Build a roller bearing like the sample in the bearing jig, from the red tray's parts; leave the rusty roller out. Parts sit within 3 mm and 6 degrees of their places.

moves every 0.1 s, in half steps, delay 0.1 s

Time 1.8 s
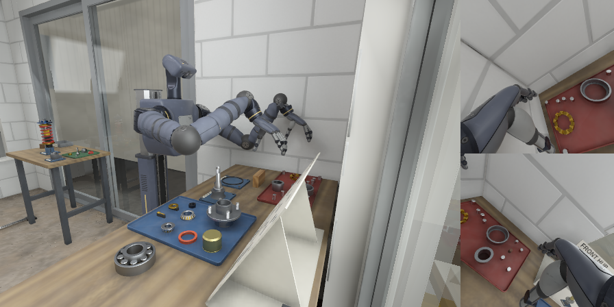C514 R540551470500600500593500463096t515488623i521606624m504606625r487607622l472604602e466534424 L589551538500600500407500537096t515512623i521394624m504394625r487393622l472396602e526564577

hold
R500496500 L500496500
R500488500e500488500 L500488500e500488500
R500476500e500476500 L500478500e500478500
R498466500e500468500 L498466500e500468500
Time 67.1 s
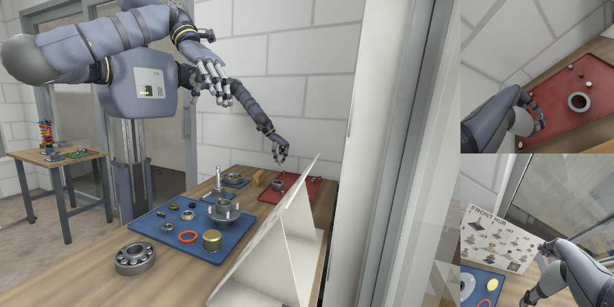C514 R488503386500600500575500433096t515488623i521606624m504606625r487607622l472604602e403485368 L560575519502600500408502539004t515468625i516442626m506456568r490459560l479460554e506486589

L382484525500508502500
L374494527500508504500
L376502527500508502500
L380516525500506502500
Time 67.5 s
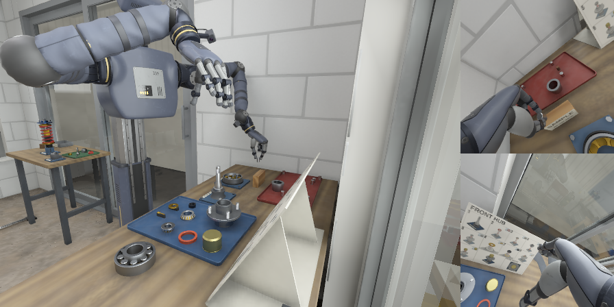C514 R488503385500600500575500433096t515488623i521606624m504606625r487607622l472604602e403485368 L530573525501600500411501546004t515468625i516442626m506456568r490459560l479460554e508462586

L384528521500506502500
L400544517
L426558513
L454558510
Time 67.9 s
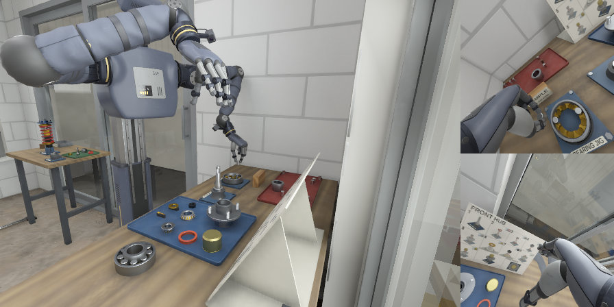C514 R488503385500600500575500433096t515488623i521606624m504606625r487607622l472604602e403485368 L510580528500600500412500548004t515468625i516442626m506456568r490459560l479460554e507468588

L480546504
L494528502
L498510500
hold
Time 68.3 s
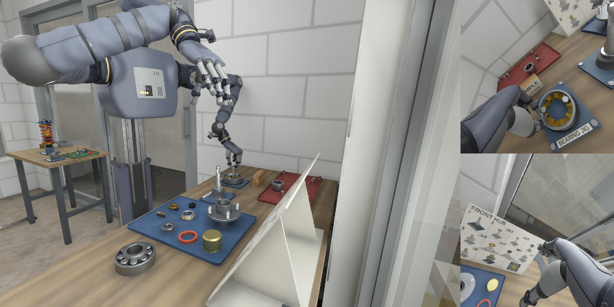C514 R488503386500600500575500433096t515488623i521606624m504606625r487607622l472604602e403485368 L506589529500600500412500548004t515468625i516442626m506456568r490459560l479460554e506480590

hold
hold
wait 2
L500502500
L502512500
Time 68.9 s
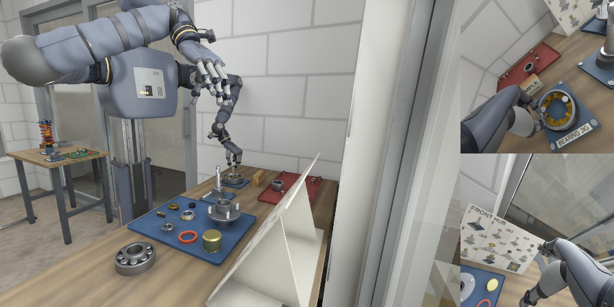C514 R488503385500600500575500433096t515488623i521606624m504606625r487607622l472604602e403485368 L506589529500600500412500548004t515468625i516442626m506456568r490459560l479460554e506480590

L502522500
L502520498
L502516500
L500508500
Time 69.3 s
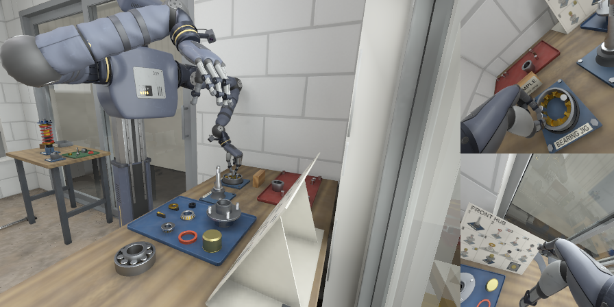C514 R488503385500600500575500433096t515488623i521606624m504606625r487607622l472604602e403485368 L506593529500600500412500548004t515468625i516442626m506456568r490459560l479460554e505484590

hold
hold
Lt501495499i501505499r500499499
Lt500498500i500502500r500499500
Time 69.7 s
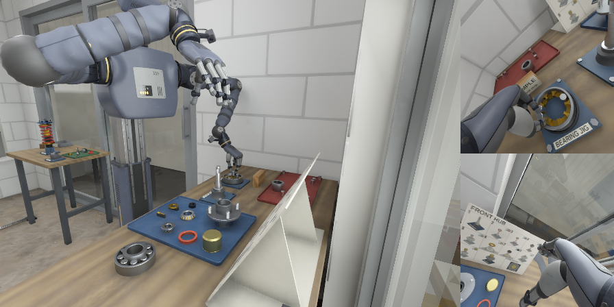C514 R488503385500600500575500433096t515488623i521606624m504606625r487607622l472604602e403485368 L506594529500600500412500548004t515468625i516442626m506456568r490459560l479460554e505485590

Lt500501500i500499500r500501500
L500500500500498500500t500502500i500498500r500501500
Lt500503499i500497499
L500496500500498500500t500504500i499496500
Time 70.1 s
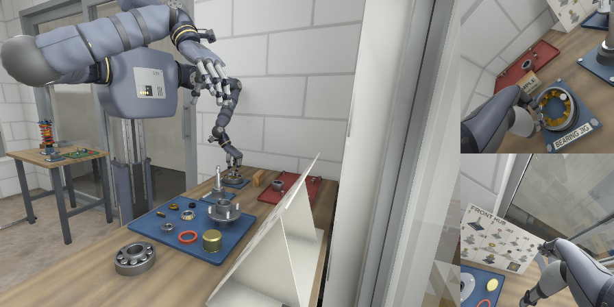C514 R488503385500600500575500433096t515488623i521606624m504606625r487607622l472604602e403485368 L506594529500600500412500547007t515470625i516440626m506457567r491460560l479460554e505485590

L502482498t500505500i499492500m500500502r500500502l500500502
L508464492500502500500t500503500i499494500m500501503r500499503
L524444478500508500500i500496499m500501504r500500504
L542432460500514500500m500501503r499500503l500500502
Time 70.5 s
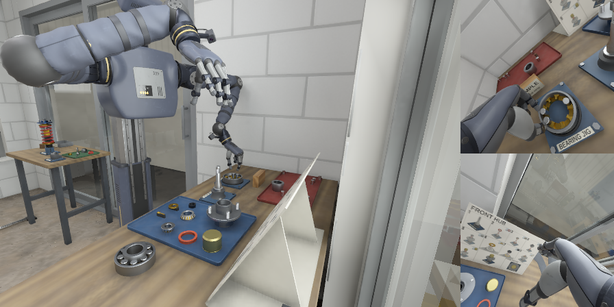C514 R488503386500600500575500433096t515488623i521606624m504606625r487607622l472604602e403485368 L509586527500600500413500549014t515475625i515433626m506457570r491459563l479460556e506478589

L565438439500520500500t500499500m500500502
L583454425500522500500m500499502r500500502l500500502
L593470417500520500500
L597484413500516500500m500499502r500500501
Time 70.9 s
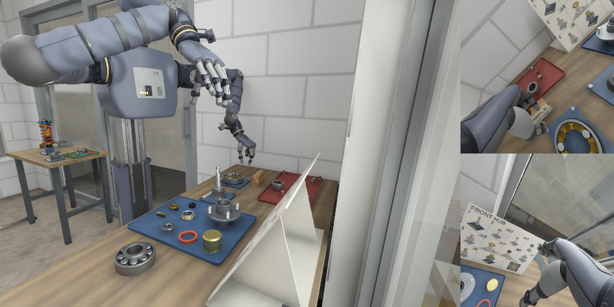C514 R488503385500600500575500433096t515488623i521606624m504606625r487607622l472604602e403485368 L526576511500600500421500562014t515474625i515432625m506457573r490460566l478460558e507475588

L597500413500512498500l500501501
L595514415500510498500
L593530415500508500500
L587542417500506500500
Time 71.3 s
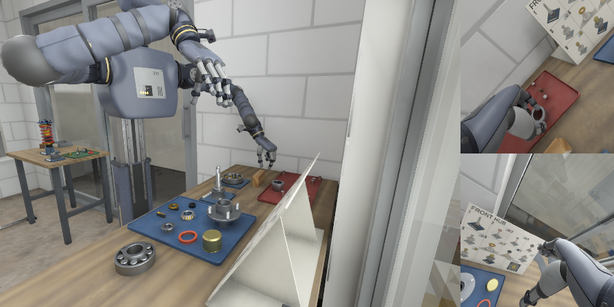C514 R488503386500600500575500433096t515488623i521606624m504606625r487607622l472604602e403485368 L545577494500600500426500567015t515474625i515432625m506456574r490460566l478461559e508495585

L569556433500504500500l501500500
L550566450
L528560474500502498500
L510544492
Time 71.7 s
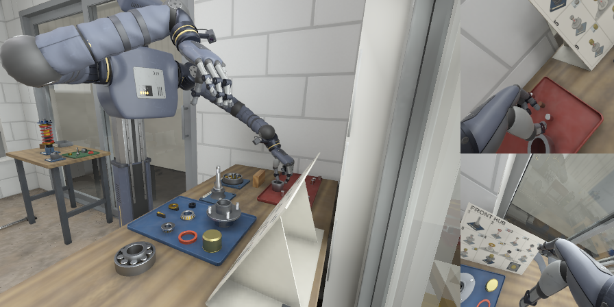C514 R488503385500600500575500433096t515488623i521606624m504606625r487607622l472604602e403485368 L560590480499600499428500569015t515474625i515432625m506456574r490460566l479461559e510518568

L500526500
hold
hold
hold
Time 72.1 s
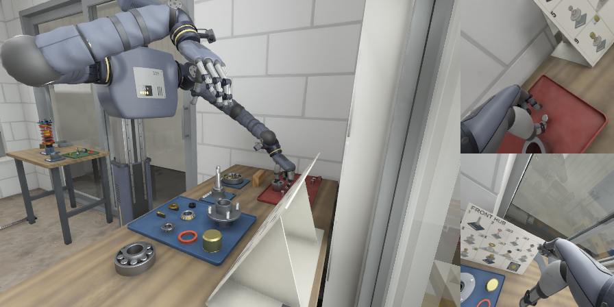C514 R488503385500600500575500433096t515488623i521606624m504606625r487607622l472604602e403485368 L560593480500600500428500570015t515474625i515432625m506456574r490460566l479461559e510520566

hold
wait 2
L500514502
L500530502
L498532500
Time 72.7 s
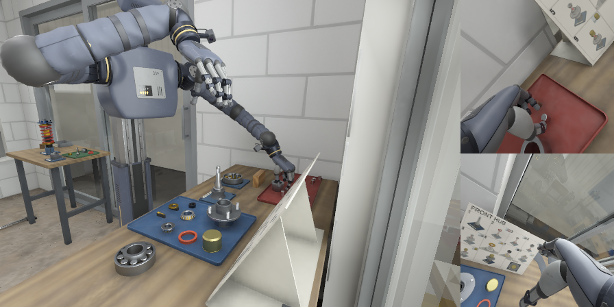C514 R488503385500600500575500433096t515488623i521606624m504606625r487607622l472604602e403485368 L560596480500600500428500570015t515474625i515432625m506456574r490460566l479461559e509521566

L500524500
L500512500
hold
hold
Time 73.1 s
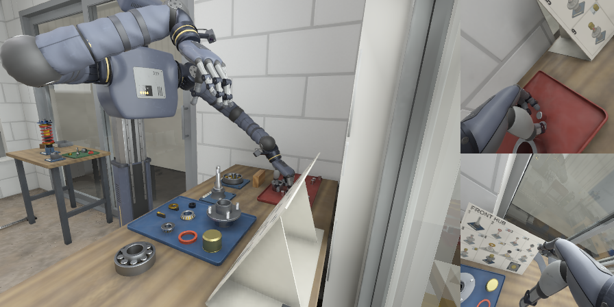C514 R488503385500600500575500433096t515488623i521606624m504606625r487607622l472604602e403485368 L560600480500600500428500570015t515474625i515432625m506456574r490460566l479461559e509523565

Lt500494499i500503500
Li500504500
Lt500494500i500504500
Li500504500
Lt500497500i500504500
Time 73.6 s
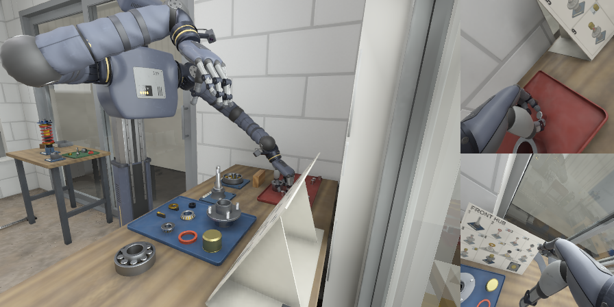C514 R488503385500600500575500433096t515488623i521606624m504606625r487607622l472604602e403485368 L560600480500600500428500570006t515467624i515436625m506456574r490460566l479461559e509523565

Lt500496500i500505500
Lt500495500i500505500
Lt500497499i500503499
Lt501495498i501505498m500500497r500500497l500500498
Lt501493498i501507498
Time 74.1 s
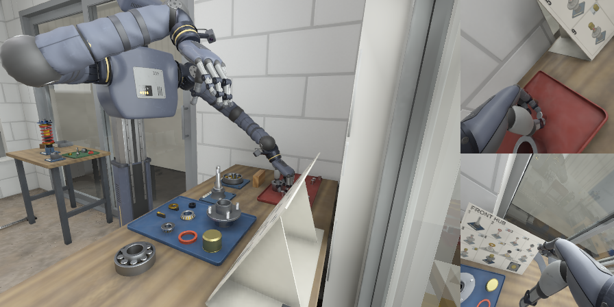C514 R488503385500600500575500433096t515488623i521606624m504606625r487607622l472604602e403485368 L560599480500600500428500570004t515466625i515439626m506456574r490460566l479461559e509523565

Lt501492498m500500497r500500497l500500497
Lm500500497r500500497
Lt500493498m500500497l501499498
L500498500
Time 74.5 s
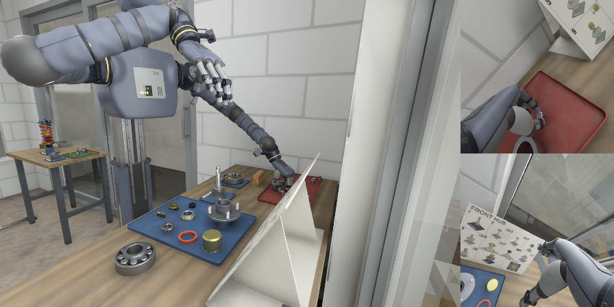C514 R488503385500600500575500433096t515488623i521606624m504606625r487607622l472604602e403485368 L560600480500600500428500570003t515466625i515439626m507456570r490460562l479460556e509523565

L498480500i501507498m500500498r500499498l500499499
L494458504
L480432512500496500500
L460414524502492500500
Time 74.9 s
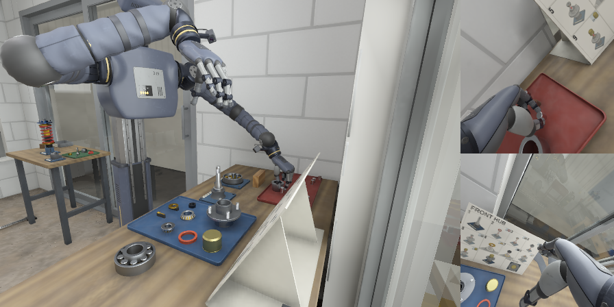C514 R488503385500600500575500433096t515488623i521606624m504606625r487607622l472604602e403485368 L559593481500600500428500569003t515465625i515439626m507456568r490459560l478459555e509521567

L432414539500486500500
L410426553500480500500
L393448561500478502500
L387468565500476502500
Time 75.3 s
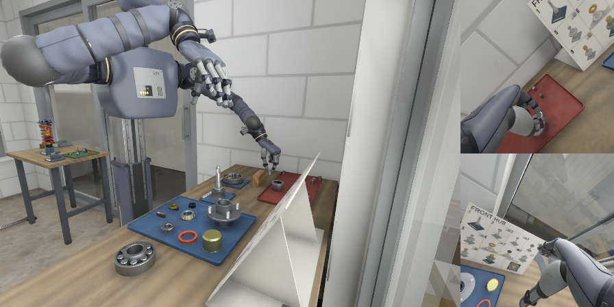C514 R488503385500600500575500433096t515488623i521606624m504606625r487607622l472604602e403485368 L539575492501600500419501558003t515465625i515439626m507456568r490459560l478459555e506503583

L383488569502474502500e494424536
L381502569502472502500e498442520
L383520569500470500500
L389534567500470500500
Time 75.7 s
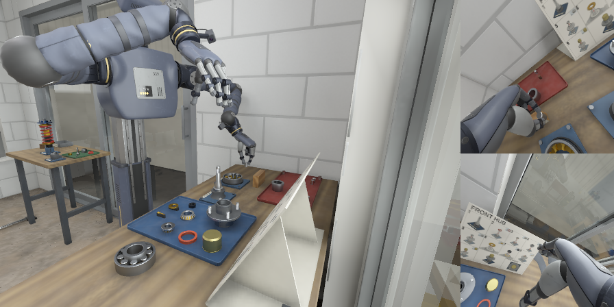C514 R488503385500600500575500433096t515488623i521606624m504606625r487607622l472604602e403486368 L517574505500600500410500543003t515465625i515439626m507456568r490459560l478459555e505492588

L403550557500472502500
L426558543500476502500
L454554528502486500500
L480542512502494500500
